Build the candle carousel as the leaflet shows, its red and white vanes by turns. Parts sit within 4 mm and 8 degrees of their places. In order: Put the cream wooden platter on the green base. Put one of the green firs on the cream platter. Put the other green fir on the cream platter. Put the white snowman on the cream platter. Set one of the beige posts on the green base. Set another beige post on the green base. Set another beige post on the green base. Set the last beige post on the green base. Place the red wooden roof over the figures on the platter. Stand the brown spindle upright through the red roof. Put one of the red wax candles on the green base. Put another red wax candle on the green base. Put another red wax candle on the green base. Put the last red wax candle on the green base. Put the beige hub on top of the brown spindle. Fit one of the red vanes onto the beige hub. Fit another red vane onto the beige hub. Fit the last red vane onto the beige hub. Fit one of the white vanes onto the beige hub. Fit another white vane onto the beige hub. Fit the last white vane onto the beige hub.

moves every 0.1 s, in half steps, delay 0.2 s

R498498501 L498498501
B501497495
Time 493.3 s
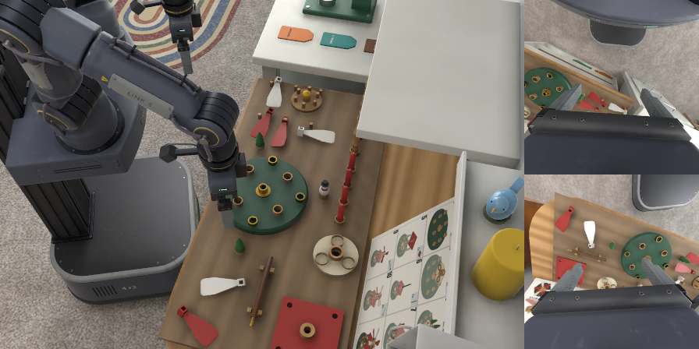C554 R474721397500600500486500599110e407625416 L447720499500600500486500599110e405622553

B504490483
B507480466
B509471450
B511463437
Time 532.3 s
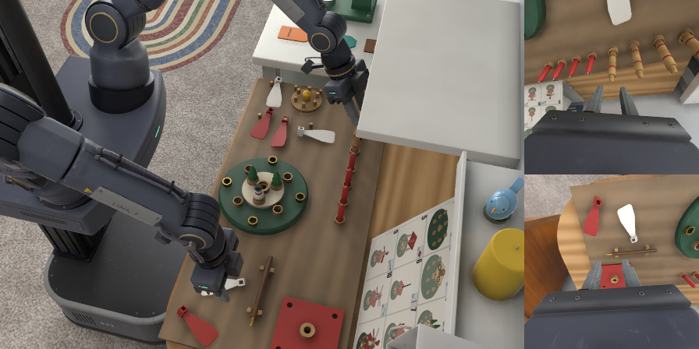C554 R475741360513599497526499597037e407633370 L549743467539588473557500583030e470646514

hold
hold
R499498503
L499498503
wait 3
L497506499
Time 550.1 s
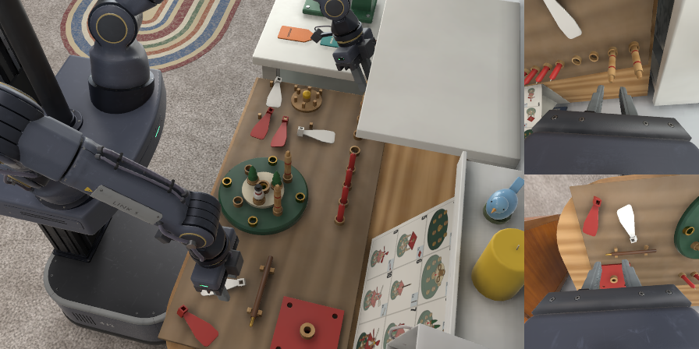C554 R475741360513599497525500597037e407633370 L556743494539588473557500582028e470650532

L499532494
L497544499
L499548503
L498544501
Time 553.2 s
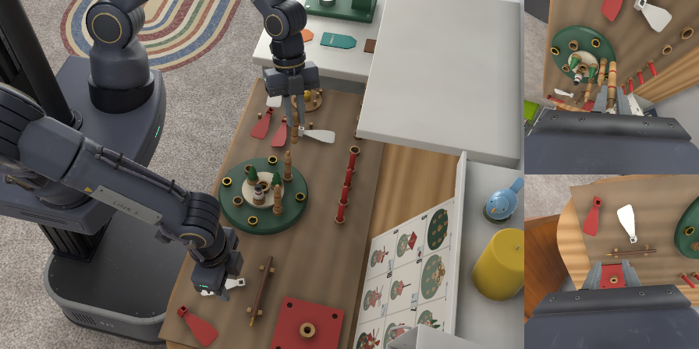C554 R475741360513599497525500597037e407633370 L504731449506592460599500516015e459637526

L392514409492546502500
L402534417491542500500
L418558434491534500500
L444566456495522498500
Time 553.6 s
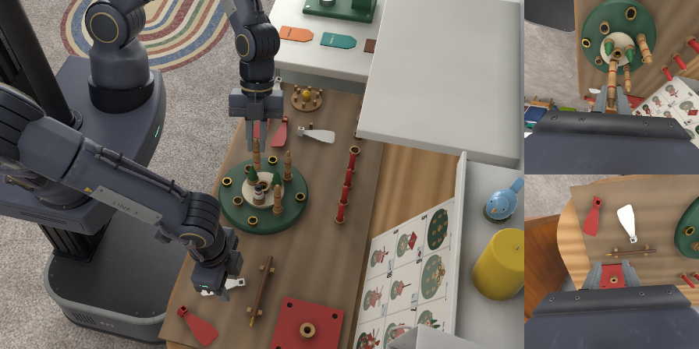C554 R475741360513599497525500597037e407633370 L485732433494590456599501488015e461638521

L472556480497510499500
L490536494
L498514501
hold
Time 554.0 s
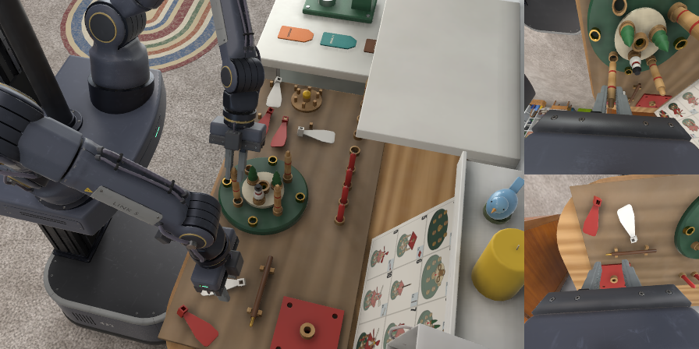C554 R475741360513599497525500597037e407633370 L475745425488588455597500474015e469645512

hold
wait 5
L499506503
L500512504
L499514503
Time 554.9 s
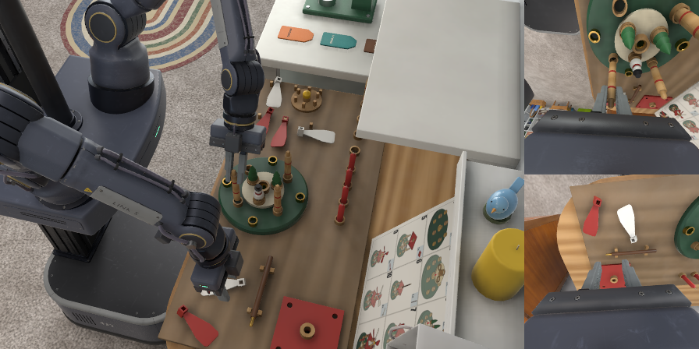C554 R475741360513599497525500597037e407633370 L475746425488588455597500475015e469645512

L498510501
L498508501
L499510503
L499512503
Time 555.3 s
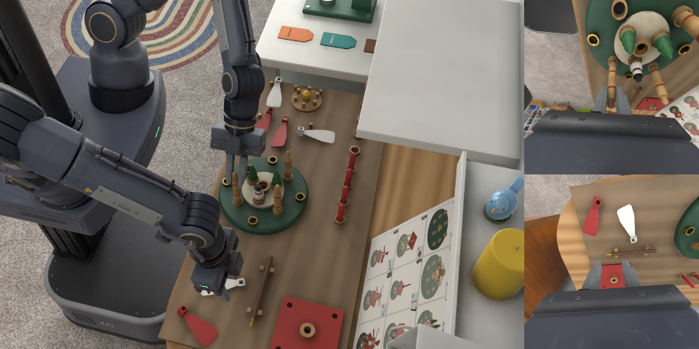C554 R475741360513599497525500597037e407633370 L475748425488588455597500475015e470646511

L498514501
L498512501
L498508501
L499504503
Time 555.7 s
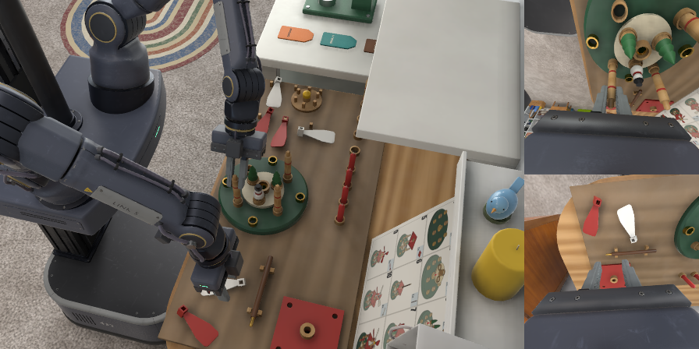C554 R475741360513599497525500597037e407633370 L475751425488588455597500475015e472647510

hold
hold
L498502501502500499513
hold
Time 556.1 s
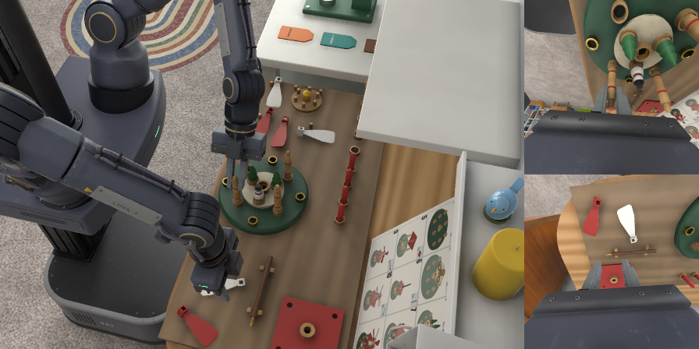C554 R475741360513599497525500597037e407633370 L476752425488588454597500475015e472648510

hold
hold
hold
hold
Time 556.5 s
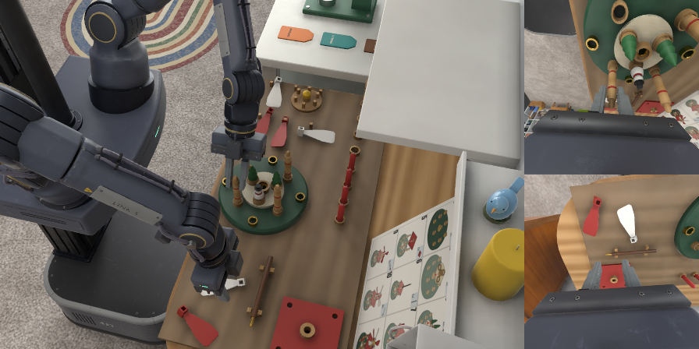C554 R475741360513599497525500597037e407633370 L475752425488589455597500475027e472648509

L499486503
L499466503
L502446504
L505432506500498500500
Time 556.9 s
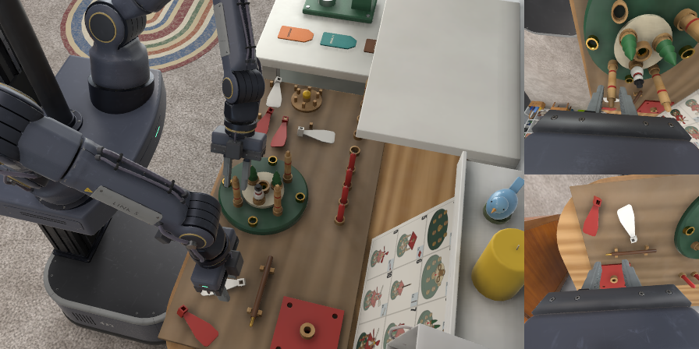C554 R475741360513599497525500597037e407633370 L476749426488589455597500475028e470646510

L528440529503486501500
L563464562505468502500
L591484591507456501500
L597496599507454501500
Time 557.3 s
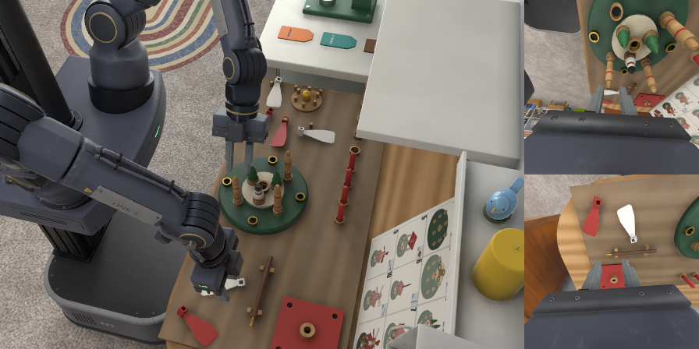C554 R475741360513599497525500597037e407633370 L482738431493589456599500485028e464640518

L600498600506456499500
L599500598506458499500
L600500600504458498500
L600502600502458499500
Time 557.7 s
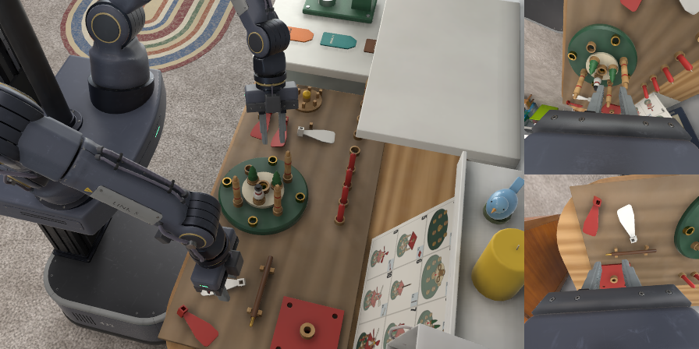C554 R475741360513599497525500597037e407633370 L500738449504591459599501513028e461638524

L600502600501458497500
L600504597501460497500
L601504599500460496500
L600506600498460496500
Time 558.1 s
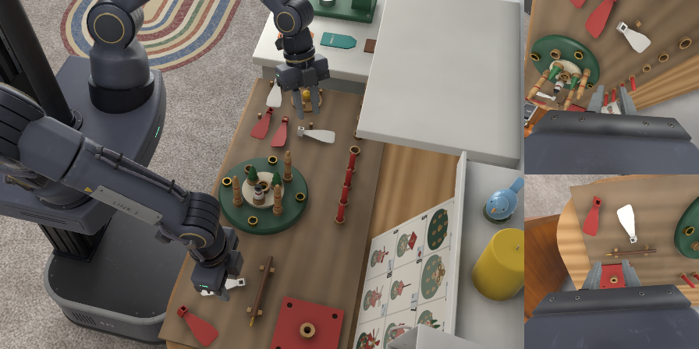C554 R475741360513599497525500597037e407633370 L523738471518592464590500544028e461640531

L600506600496458496500
L600506600496458496500
L591508593496460496500
L586508587496462496500
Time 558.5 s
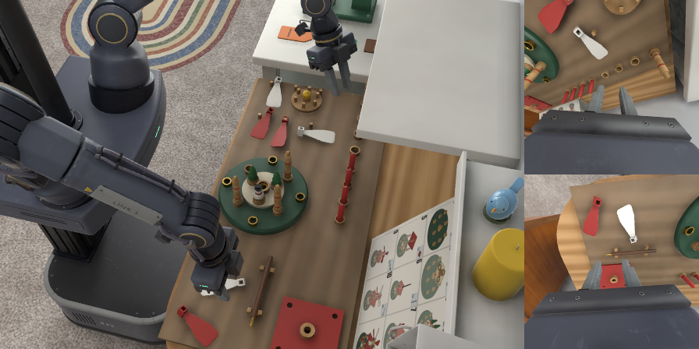C554 R475741360513599497525500597037e407633370 L544740491530590469573499568028e465645535

L569510570496470496500
L548510547496482496500
L524508526498492496500
L510502511
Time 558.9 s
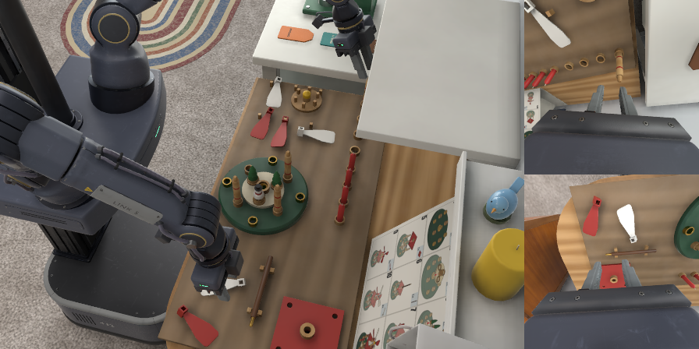C554 R475741360513599497525500597037e407633370 L558742506538589473558500582028e469652537

hold
hold
hold
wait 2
L498498496
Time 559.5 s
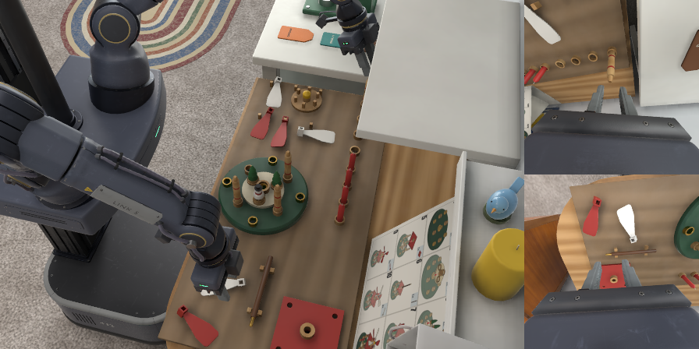C554 R475741360513599497525500597037e407633370 L560743507539588473557500582028e470653537

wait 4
L498498501
hold
hold
hold
L498506496
L497516495
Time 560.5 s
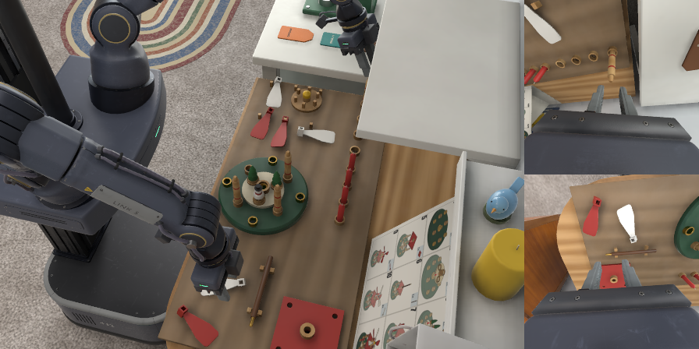C554 R475741360513599497525500597037e407633370 L560743507539588473557500582028e470653537

L497532495
L499544498
L498550501
L499544503
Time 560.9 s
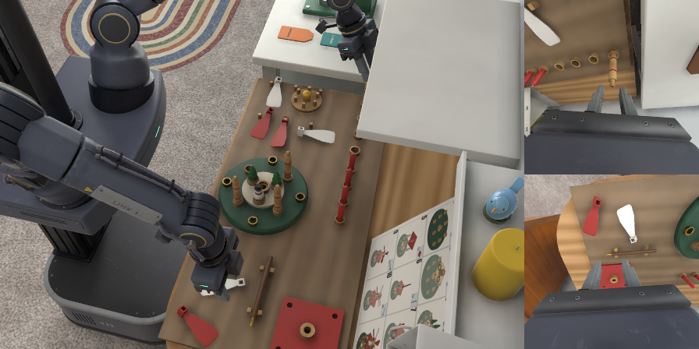C554 R475741360513599497525500597037e407633370 L560749506539588473557500582028e472655537

L498530501
L498518501
L497508499
hold
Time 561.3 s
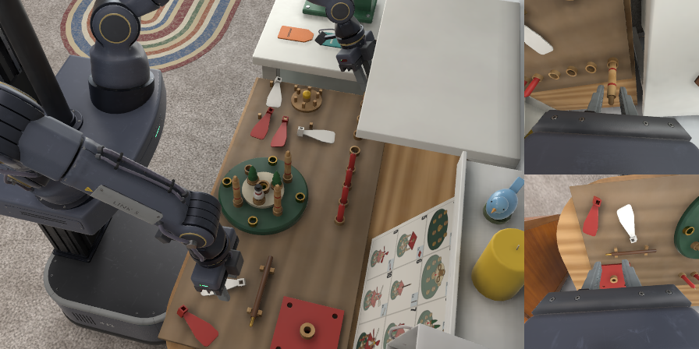C554 R475741360513599497525500597037e407633370 L560756506539588473557500582028e474659537

hold
hold
L498498501500500500482
hold
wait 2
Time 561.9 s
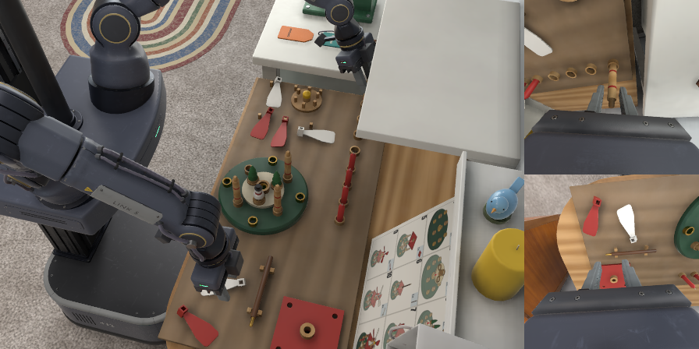C554 R475741360513599497525500597037e407633370 L560757506539588473557500582028e475659537

hold
hold
L500488500
L498468501
L479454486503510501500
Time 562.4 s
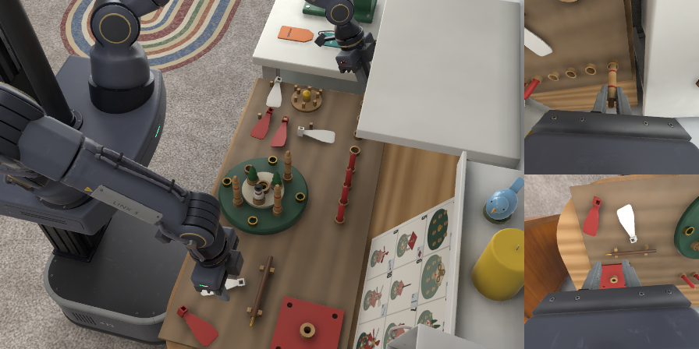C554 R475741360513599497525500597037e407633370 L560757506539588473557500582015e474659537

L447454462504526504500
L417464437507542505500
L398476426507548505500
L387484418505552506500
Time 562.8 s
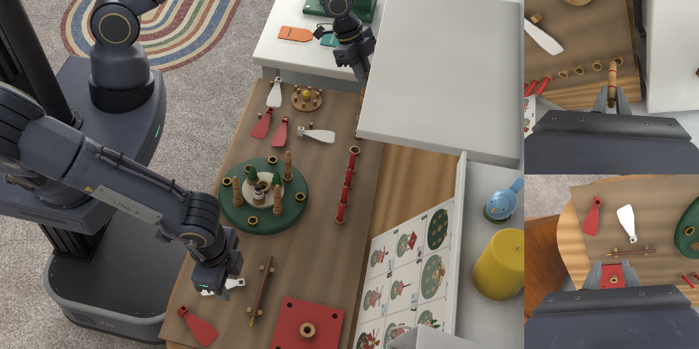C554 R475741360513599497525500597037e407633370 L554748501534589471566499575015e469652537

L384488415503552505500
L386492416502550504500
L387492418502550504500
L387494418499550503500
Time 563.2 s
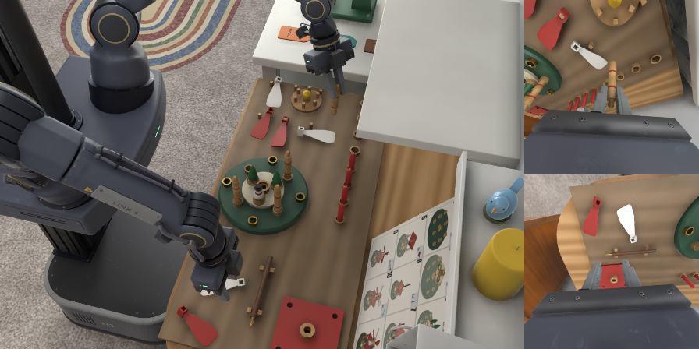C554 R475741360513599497525500597037e407633370 L531745485520591465588499547015e463645537

L386494416496550502500e496496500
L387496418495548503500
L387498418494548501500
L391500421494548501500
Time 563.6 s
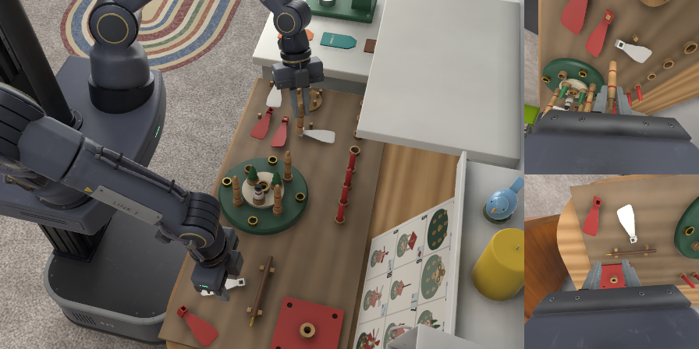C554 R475741360513599497525500597037e407633370 L508744468506591460599500514015e462643536

L401500427491544500500
L420502444491534500500
L444506461494522501500
L467506479497512499500
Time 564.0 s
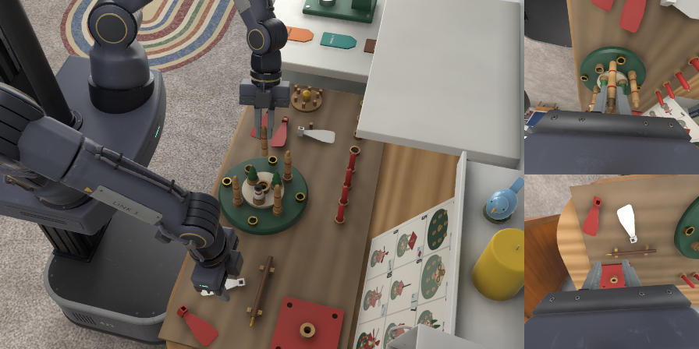C554 R475741360513599497525500597037e407633370 L487745452492589456598500482015e464644533

L487502491
hold
hold
hold
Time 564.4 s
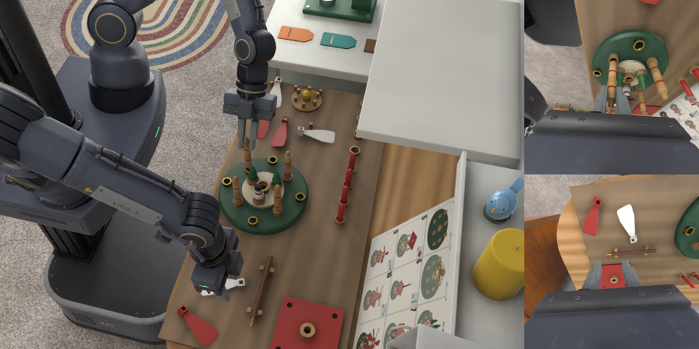C554 R475741360513599497525500597037e407633370 L481746448488588455597500474015e465644531

hold
hold
hold
L499500503
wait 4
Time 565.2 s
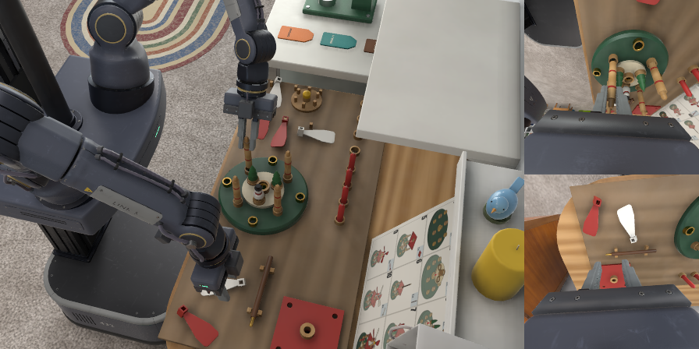C554 R475741360513599497525500597037e407633370 L482746449489588455597500475015e465644532

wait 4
L500504500
L499510498
L499510498
L498508501
L499508503
L499512503
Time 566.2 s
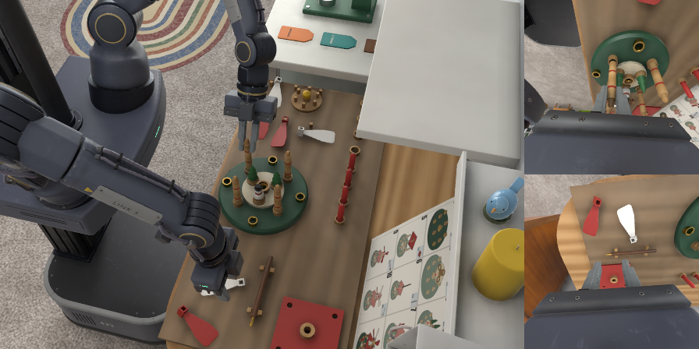C554 R475741360513599497525500597037e407633370 L482748448489588455597499475015e466645531

L498512501
L498512501
L498510501
L498510501
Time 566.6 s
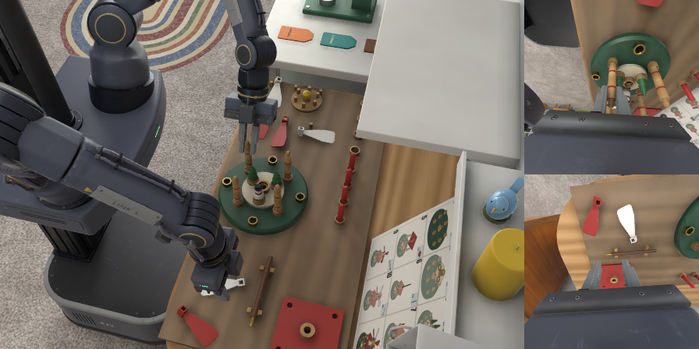C554 R475741360513599497525500597037e407633370 L482750448488588455597500475015e467647530

hold
hold
R498500501500500500507 L498502501501500502513
hold
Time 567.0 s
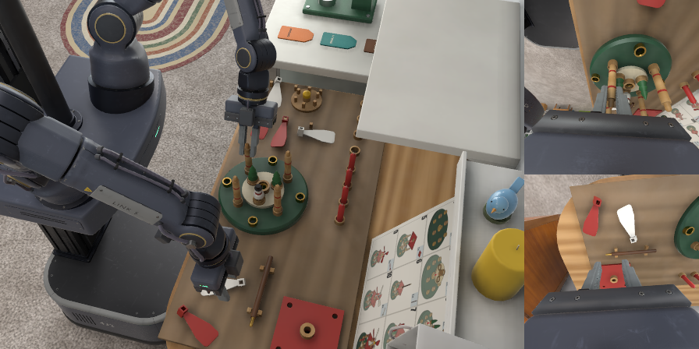C554 R475741360513599497525500597037e407633370 L482752448489588455597499475015e468647530

L498502501500500500500
hold
hold
hold
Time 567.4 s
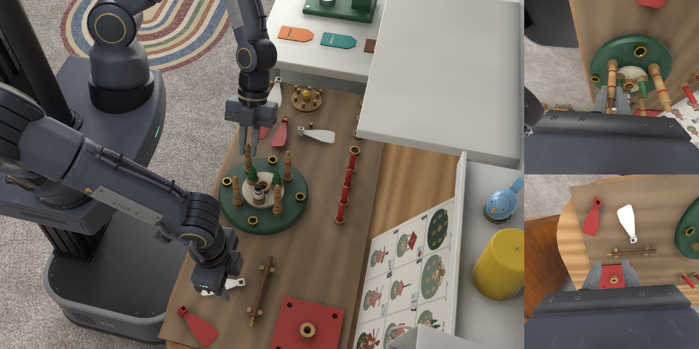C554 R475741360513599497525500597044e407633370 L482752448488588455597500475015e468647530

hold
hold
R503498501 L498494501
R517498498499500503500 L498478501
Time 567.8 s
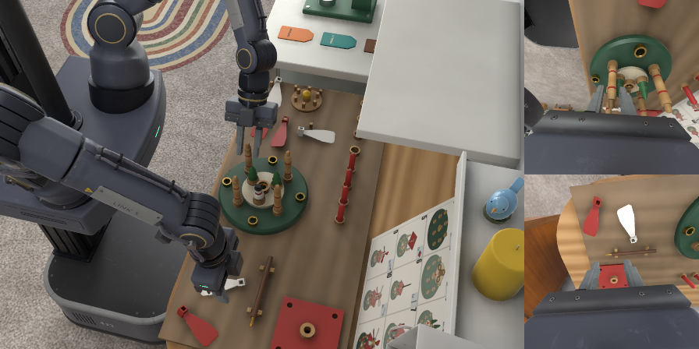C554 R475741360513599497525500597044e407633370 L482752448488588455597500475028e469648530

R538502492500500504500e536524486 L499456503
R568518484502500508500 L501438506501498502500
R590534475503500510500 L506432513504490503500
R607550473503500510500 L523450542514462511500
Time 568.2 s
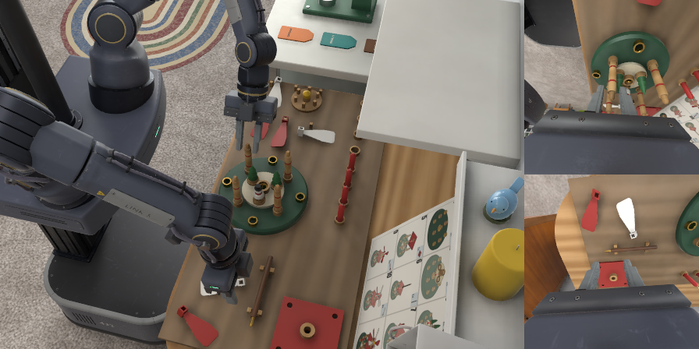C554 R483742358510599497525500597044e414638368 L482744449488589455597500475028e464644532

R614558472503500510500 L540472576526434516500
R602562476502500508500 L551490597530420519500
R588564478502500508500 L556496606528416515500
R557554485 L558500610524414512500
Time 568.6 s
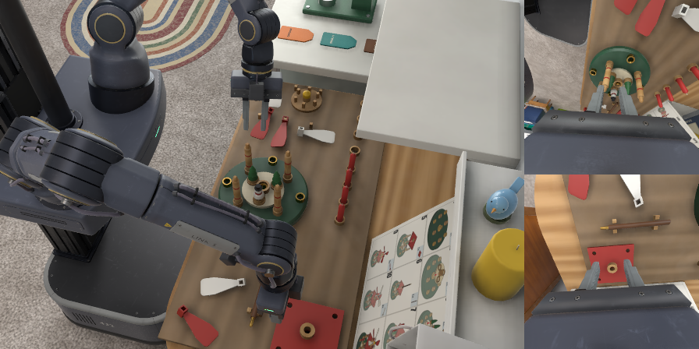C554 R504753353502600500525499597044e435657365 L489737461495594465599510514028e454635532

R530538494 L556502606522416509500
R512520496 L556504611521414505500
L556506606519416502500
L552508599517420498500
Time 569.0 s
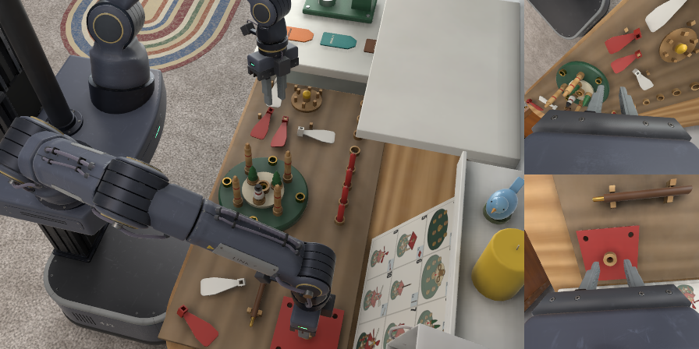C554 R513763351500600500525500597044e444669366 L501738483505598481572510569028e449631531

L545510585513430495500
L531512561509450496500
L521510541505470497500
L510506520504486498500
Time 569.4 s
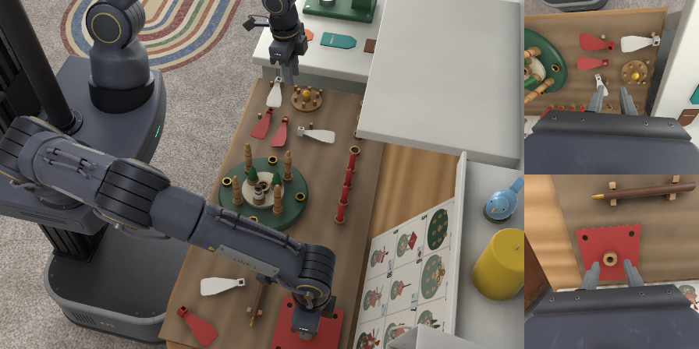C554 R513763350500600500525500597044e444669366 L511740501513599495531501595028e449631529

hold
hold
hold
hold
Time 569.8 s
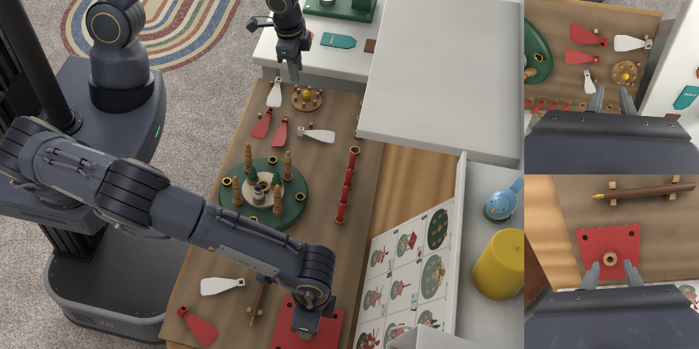C554 R513763350501600500525500597044e444669366 L512741503513599497525500597028e450631528

hold
R499508498
R498518496499498503500
R498532496
R499540498500500500500
R498536501
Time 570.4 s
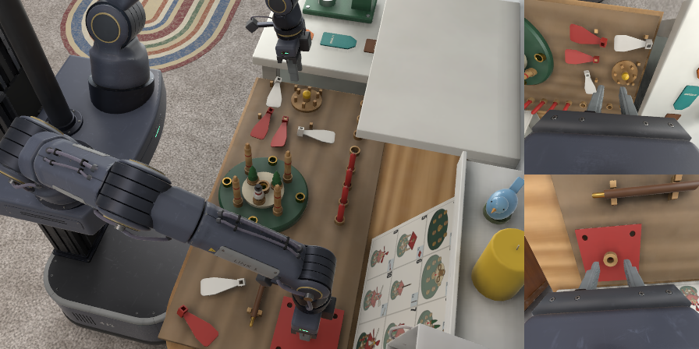C554 R513765350499600500525500597044e445672366 L512741503513599497525500597028e450631528

R496526502
R498512501
hold
hold
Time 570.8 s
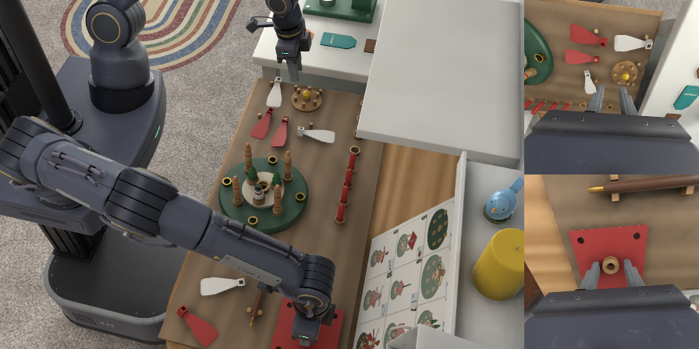C554 R513772350500600500525500597044e446675365 L512741503513599497525500597028e450631528

hold
R498498501500500500480
hold
hold
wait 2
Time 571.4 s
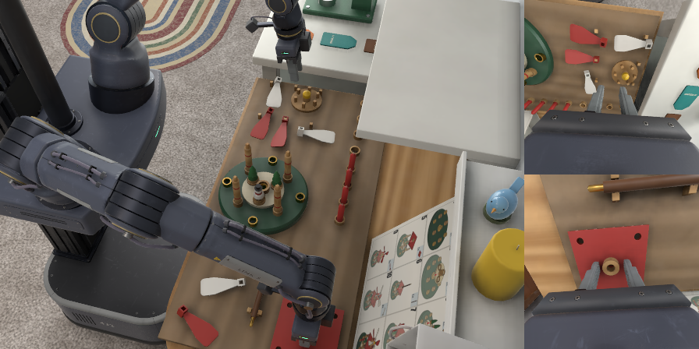C554 R513772350500600500525500597033e446675365 L512741503513599497525500597028e450631528

hold
R496486502500500500494
R496466506
R492442524
